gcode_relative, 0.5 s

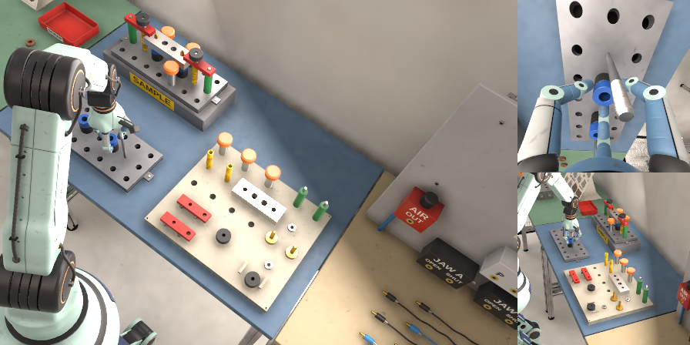R 375 234 44, -2 -1 -100, -93 38 1, 38, tips 0 -26 147, 24 14 146, -24 14 146. Base. Camera -61 -377 1149, 48 18 -86, 57 -81 16

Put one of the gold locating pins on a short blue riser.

G91 G1 X0.0 Y-1.0 Z19.0 A0.0 B0.0 C0.0 S44.9
M100 (middle) 1.7 -0.7 -0.1
